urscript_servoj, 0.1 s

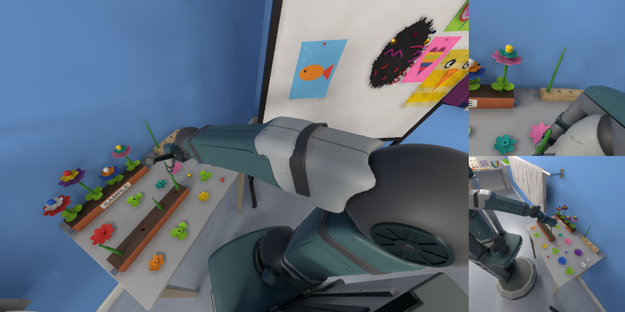R joints -32 -13 130 21 34, 411 261 195, -4 37 -93, 99 10 0, 0, tips 15 37 124, 16 55 125, 7 45 63. Torso joints 487. Base. Camera 15 148 637, 64 -21 -74, -32 -95 0
servoj([-0.5668, -0.2264, 2.2644, 0.3672, 0.5927])
rq_move(255)
set_thumb([0.015, 0.037, 0.124])
set_index([0.016, 0.055, 0.125])
set_middle([0.007, 0.045, 0.063])
set_torso([0.487])
set_base([0.000, 0.000, 0.0000])

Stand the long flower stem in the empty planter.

servoj([-0.5729, -0.2168, 2.2625, 0.3599, 0.5907])
set_thumb([0.016, 0.050, 0.119])
set_index([0.018, 0.043, 0.121])
set_base([0.000, 0.000, -0.0001])
